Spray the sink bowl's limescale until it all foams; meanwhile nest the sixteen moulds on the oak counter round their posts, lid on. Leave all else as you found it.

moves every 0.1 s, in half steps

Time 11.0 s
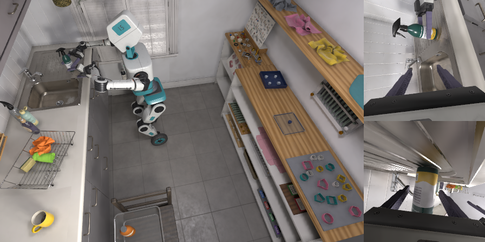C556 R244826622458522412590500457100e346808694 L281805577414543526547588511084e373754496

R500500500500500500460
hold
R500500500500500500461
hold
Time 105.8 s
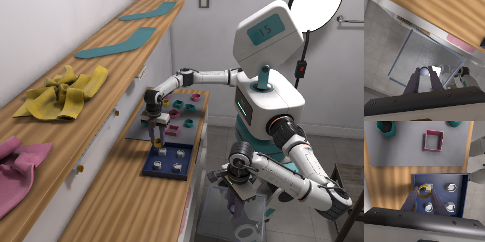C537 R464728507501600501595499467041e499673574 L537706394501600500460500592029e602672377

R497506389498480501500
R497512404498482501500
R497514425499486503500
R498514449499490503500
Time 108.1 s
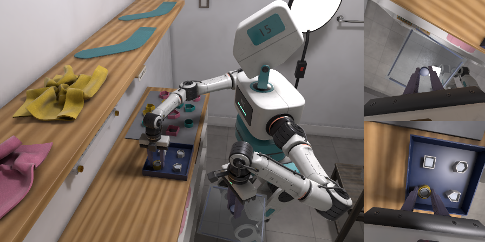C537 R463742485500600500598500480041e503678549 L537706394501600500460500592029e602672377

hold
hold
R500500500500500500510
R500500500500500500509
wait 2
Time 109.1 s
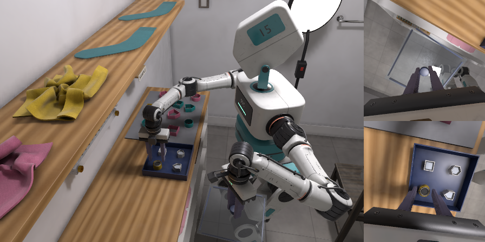C537 R463732489500600500599500485050e502674551 L537706394501600501460500592029e602672377

R504462613500458500500
R504482633499452498500
R505496637499452498500
R506502638501450497500
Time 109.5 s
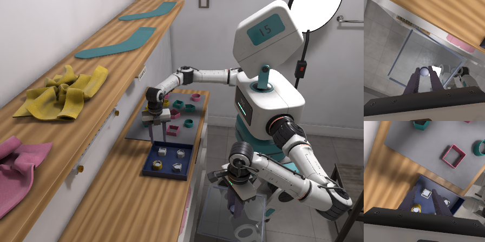C537 R464729518499600499598501521050e499673580 L537706394501600501460500592029e602672377

R506502638502450499500
R506500638502450499500
R506502638501450497500
R505502637501452497500
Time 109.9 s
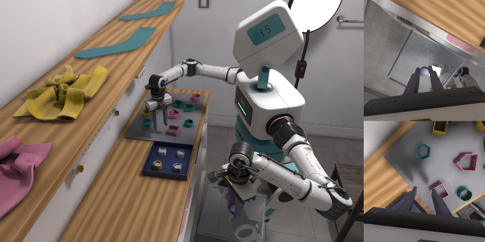C537 R465729548500600499583501555050e506675606 L537706394501600501460500592029e602672377

R507502636502452499500
R507500636502452499500
R505500637502450499500
R505500635502450499500
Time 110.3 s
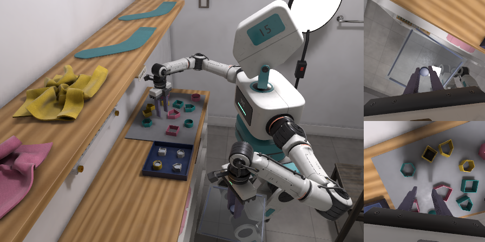C537 R466729577499600499558501582050e519676625 L537706394501600501460500592029e602672377

R505500635502450499500
R505500637502452499500
R505502630502454499500
R505510615502458499500
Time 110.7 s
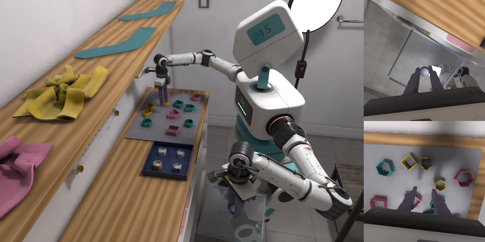C537 R467729603500600499530501595050e533676637 L537706394501600500460500592029e602672377

R503514594502464499500
R502514566502476499500
R502512540503486501500
R501506517
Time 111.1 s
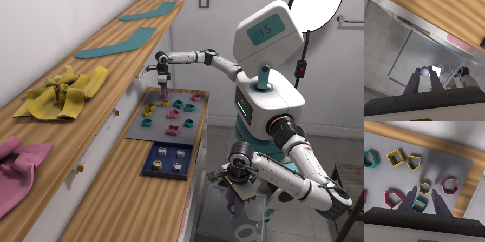C537 R468732619500600500511500599050e538676640 L537706394501600500460500592029e602672377

R500502504500498500500
hold
hold
hold
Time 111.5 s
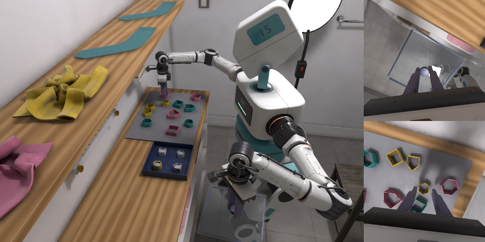C537 R468732619500600500510500599050e538676641 L537706394501600500460500592029e602672377

R501520497
R500540496501500502500
R502546499
R500536500
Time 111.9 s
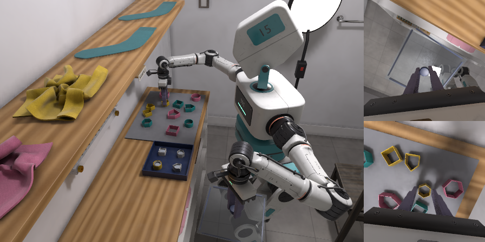C537 R468740618500600500510500599050e539678641 L537706394501600500460500592029e602672377

R500520500
hold
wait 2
R500500500500500500488
hold
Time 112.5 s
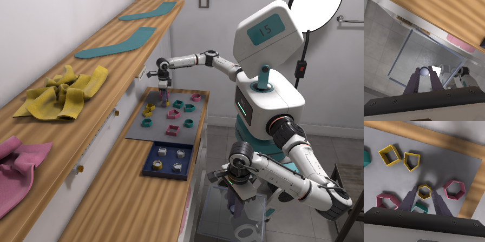C537 R468741618500600500510500599050e540678641 L537706394501600500460500592029e602672377

hold
hold
hold
hold
R501482497500500500496
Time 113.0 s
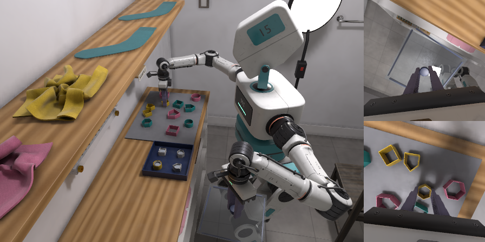C537 R468741618500600500510500599041e540678641 L537706394501600500460500592029e602672377

R500448496
R506434467
R516446419499502498500
R523468384
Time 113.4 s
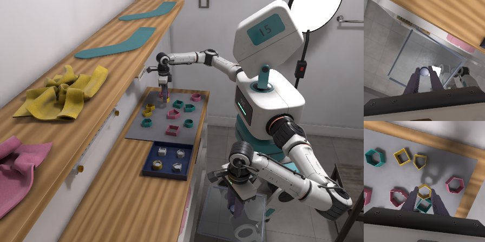C537 R469730610499600500511500599041e537677640 L537706394501600500460500592029e602672377

R526486370499504498500
R527498367
R527502369497504499500e450498463
R526502370
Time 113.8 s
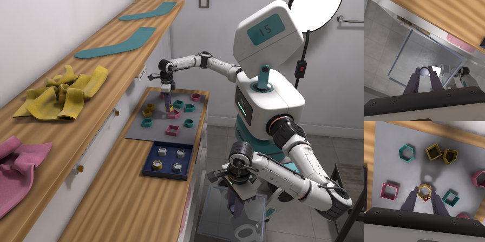C537 R475728581500600501513499599041e527677633 L537706394501600500460500592029e602672377

R525500368498504501500
R527500367
R526500370499504498500
R526500370
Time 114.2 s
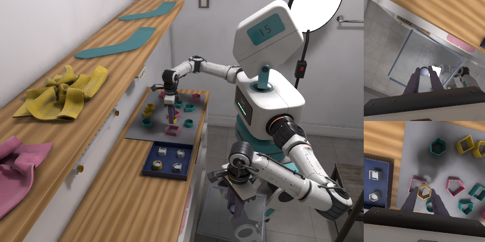C537 R481728553500600501516499599041e513677618 L537706394501600500460500592029e602672377

R525500368498504501500
R525500368e451490404
R526500370498502501500e460488395
R525502379497502499500
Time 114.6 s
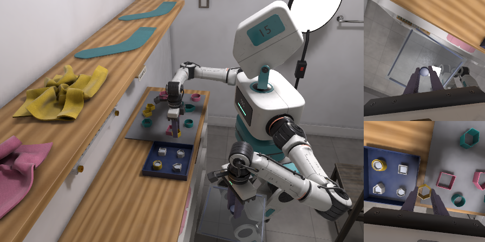C537 R487728524500600501518499598041e502676596 L537706394501600500460500592029e602672377

R522510393497504499500
R516518415
R510516442
R506512467
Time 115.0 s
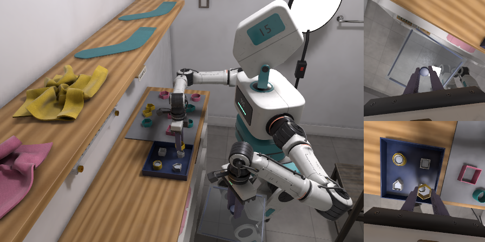C537 R491731505501600500520500598041e499676578 L537706394501600500460500592029e602671377

hold
hold
hold
R500500500
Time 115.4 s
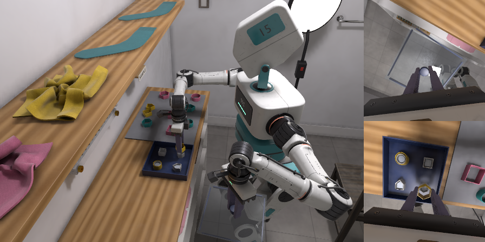C537 R491732503500600500520500598041e499677577 L537706394501600500460500592029e602671377

hold
hold
R500514500
R500528500501500502500
R500534500
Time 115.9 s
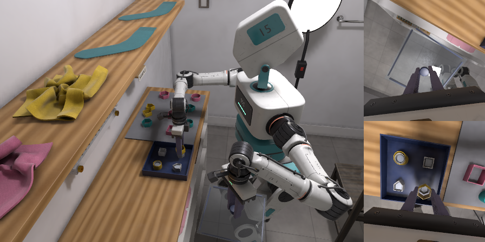C537 R491736503500600500520500598041e499678577 L537706394501600500460500592029e602671377

R500532500
R500532500
R500528500
R500516500
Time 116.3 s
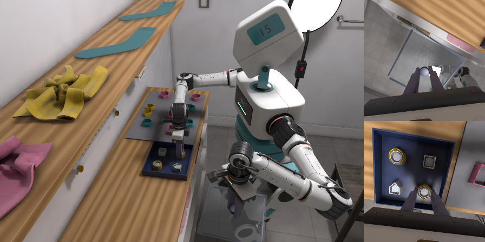C537 R491742503500600500520500598041e499682578 L537706394501600500460500592029e602671377

hold
hold
R500502500500500500510
R500502500500500500509
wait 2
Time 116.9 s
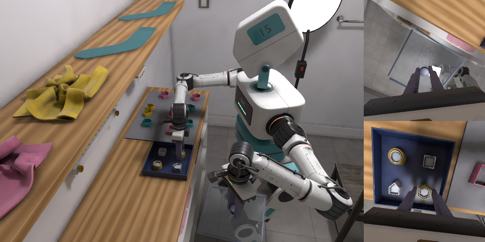C537 R491742503500600500519500598051e499682578 L537706394501600500460500592029e602672377

R501482502
R499448503
R485432526502508504500
R461442566505520511500
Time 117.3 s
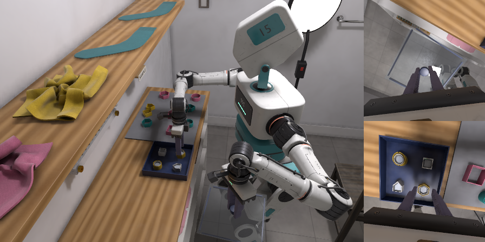C537 R490735504499600500520500598050e499677579 L537706394501600500460500592029e602671377

R440462601506528515500
R433482615507532517500
R433496619508534518500
R435500618510532518500
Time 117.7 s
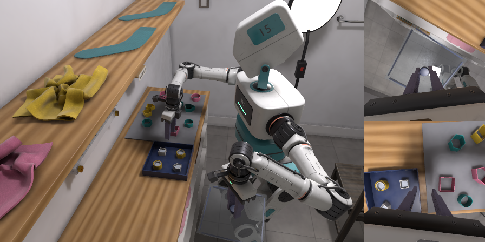C537 R476728529487599507544500590050e503674596 L537706394501600500460500592029e602672377

R433498619511532517500
R433498619511532517500
R436498620513534516500
R436498620515534515500
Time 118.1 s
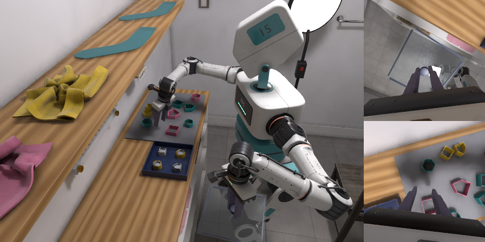C537 R461728555478596519565500576050e508673610 L537706394501600500460500592029e602672377

R436498620514532513500
R436498620514532513500
R441502612514530513500
R450508597514526512500
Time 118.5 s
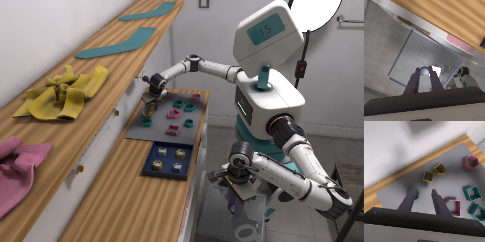C537 R447728581475591534581500558050e512673615 L537706394501600500460500592029e602672377

R461514577512520508500
R472514553509514505500
R484510529506508504500
hold
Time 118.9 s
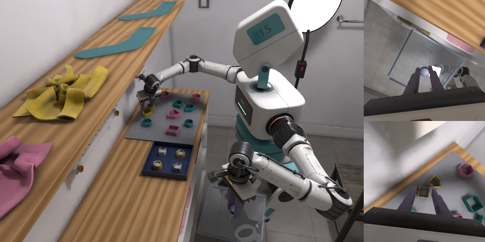C537 R441731593477587543587500548050e512674616 L537706394501600500460500592029e602671377

hold
hold
hold
hold
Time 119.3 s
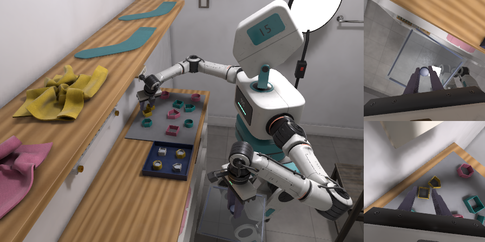C537 R441731593476587544588500548050e512674616 L537706394501600500460500592029e602671377

R502520499
R502542499498500501500
R502546499
R500536500
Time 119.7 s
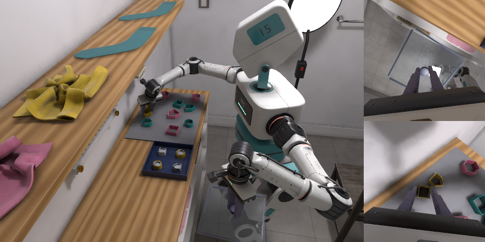C537 R441738593476587543588500548050e512677616 L537706394501600500460500592029e602671377

R500522500
hold
hold
hold
R502476499
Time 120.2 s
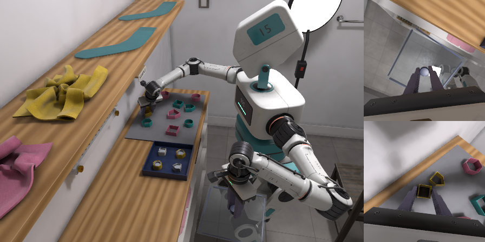C537 R441740593476587543588500548050e512678616 L537706394501600500460500592029e602671377

R502454499
R500450500
R500464500
R500482500
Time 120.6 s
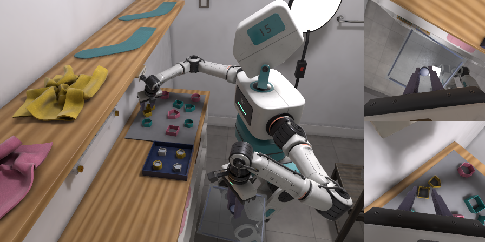C537 R441731593476587543587501548050e512674616 L537706394501600500460500592029e602671377

hold
R500500500
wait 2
R500500500502500499500
hold
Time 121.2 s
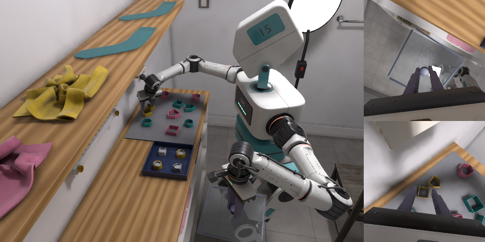C537 R441730593476587543587500548050e512674616 L537706394501600500460500592029e602671377

hold
hold
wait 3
R501520502
R501542502
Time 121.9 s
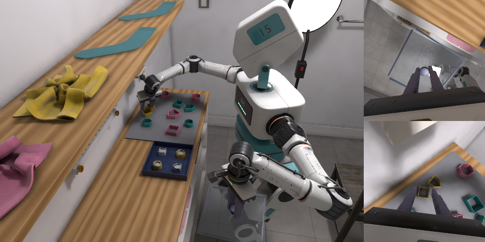C537 R441732593476587544587500548050e512675616 L537706394501600500460500592029e602671377

R501548502
R500538500
R500522500
hold
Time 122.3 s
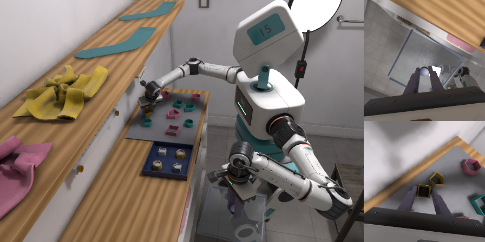C537 R441740593476587544587500548050e512678616 L537706394501600500460500592029e602671377

R500500500
hold
hold
R500500500500500500488
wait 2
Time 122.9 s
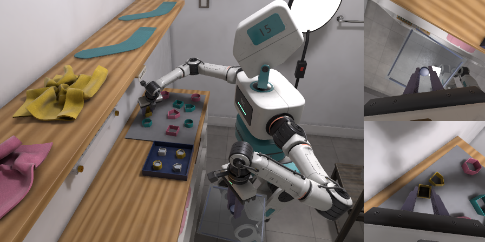C537 R441740593476587544587500548041e512678616 L537706394501600500460500592029e602671377

hold
R501482497
R502448495500500500496
R508434468501490502500
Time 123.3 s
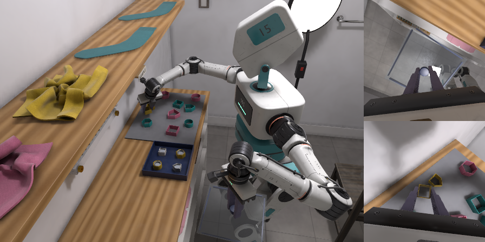C537 R442733592475587543587500549041e512676616 L537706394501600500460500592029e602671377

R523446421500476500500
R533468387500466500500
R535486372500462500500
R539498371499462498500
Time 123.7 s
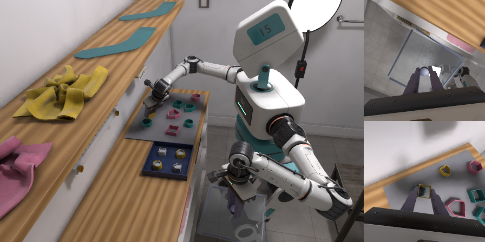C537 R449727568465586536571500570041e509673611 L537706394501600500460500592029e602671377

R538500369499462498500
R538502369499462498500
R538502369498462501500
R539500371498462501500
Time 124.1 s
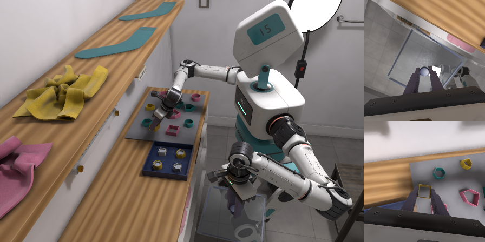C537 R457727539456586524549500587041e503673598 L537706394501600500460500592029e602671377

R539500371499462498500
R538504378499464498500
R533510393498470501500
R525516416498476501500
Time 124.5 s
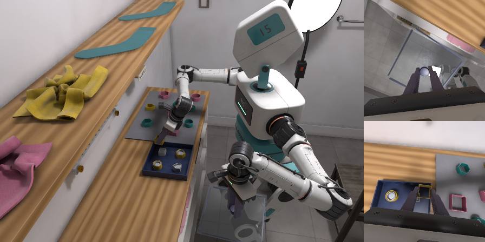C537 R465728514452587513526500597041e500672582 L537706394501600500460500592029e602671377

R517516443500482500500
R510512468500490500500
R504506488
hold
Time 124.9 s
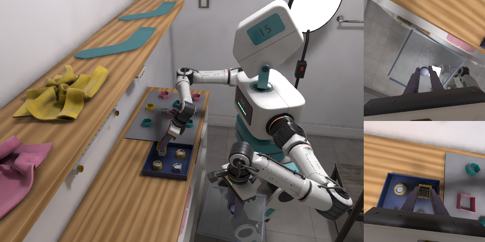C537 R467731508451587510520500598041e499673576 L537706394501600500460500592029e602671377

hold
hold
hold
R498514501499500498500
R499530503
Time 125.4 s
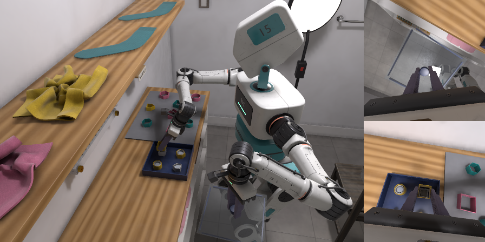C537 R467732508451587510520500598041e499674577 L537706394501600500460500592029e602671377

R499534503
R500532500
R500530500
R500528500
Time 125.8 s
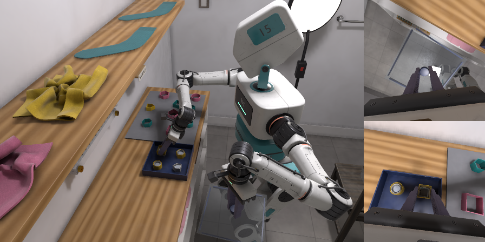C537 R467738508452587510520500598041e499678577 L537706394501600500460500592029e602671377

R502516499
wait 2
R500502500500500500510
R500502500500500500509
hold
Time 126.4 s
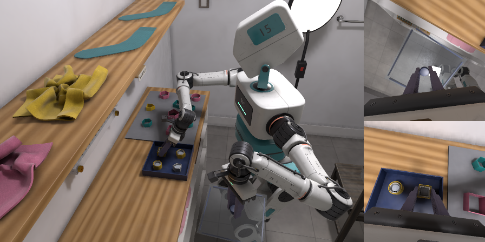C537 R467741508451587510520500598041e499679577 L537706394501600500460500592029e602671377

hold
hold
hold
R501492502
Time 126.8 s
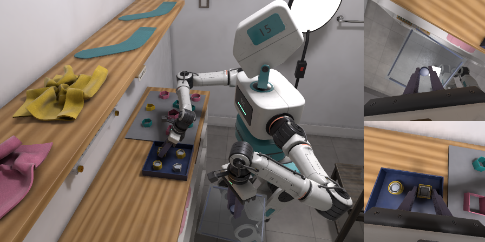C537 R467741508451587510520500598050e499679577 L537706394501600500460500592029e602672377

R499464503
R496434512
R488436555500498500500
R475454601500496500500
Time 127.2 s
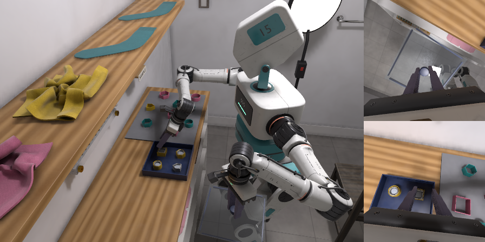C537 R465729516451587509519500598050e500673582 L537706394501600501460500592029e602671377

R468476626500496500500
R468492631500496500500
R470500630
R470500630502498499500
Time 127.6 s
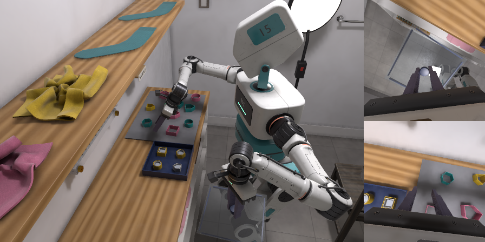C537 R458727545451587507516501599050e508672610 L537706394501600501460500592029e602672377

R469500632502496499500
R469500632500496500500
R468500631500498500500
R468500631502498499500
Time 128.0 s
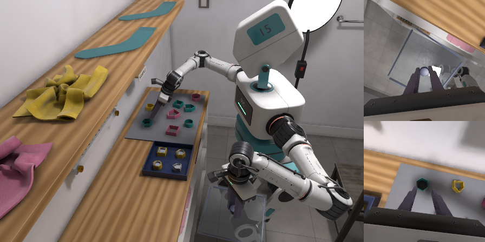C537 R451727573451587506513501599050e524673630 L537706394501600500460500592029e602672377

R468500631502496499500
R470502630500496500500
R473506617
R476512599501498502500
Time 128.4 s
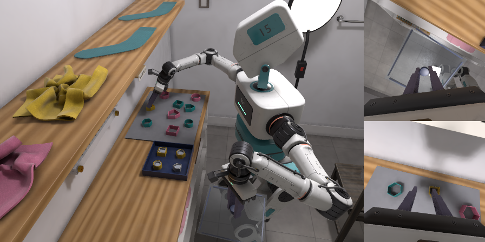C537 R445728600451587504511501599050e538675640 L537706394501600500460500592029e602672377

R482514571
R489512546
R495508524
hold
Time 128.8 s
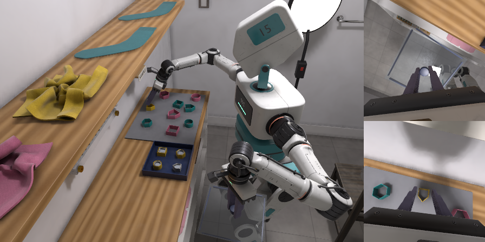C537 R443731609451587504510501600050e542675642 L537706394501600500460500592029e602671377

hold
hold
hold
R499522498
R501542497502502499500
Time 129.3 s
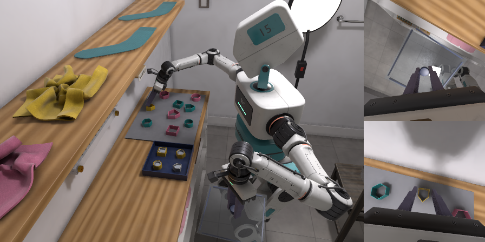C537 R443734609451587505510500599050e541676642 L537706394501600500460500592029e602671377

R502546499
R500536500
R500522500
hold
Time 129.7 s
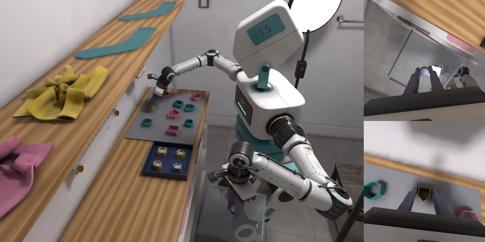C537 R443740608451587506511500599050e541677642 L537706394501600500460500592029e602671377

hold
hold
R500500500500500500488
hold
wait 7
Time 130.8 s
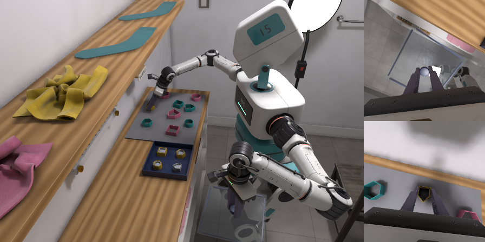C537 R443740608451587506511499599041e541677642 L537706394501600500460500592029e602671377

hold
R500480500
R502448499500502500496e501484502
R507434482500514500500e487482495
